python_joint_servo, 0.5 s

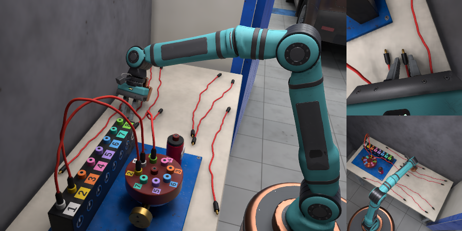R joints 17 19 93 29 71 80, 823 -123 27, 13 43 -89, 96 -29 0, 24. Base. Camera 600 834 704, 4 -83 -56, -99 -10 7
arm.servo_j([0.291, 0.328, 1.617, 0.501, 1.233, 1.393])
arm.gripper.move(0.024)
base.move(0.000, 0.000, 0.000)

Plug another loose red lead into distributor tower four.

arm.servo_j([0.287, 0.333, 1.630, 0.505, 1.214, 1.387])
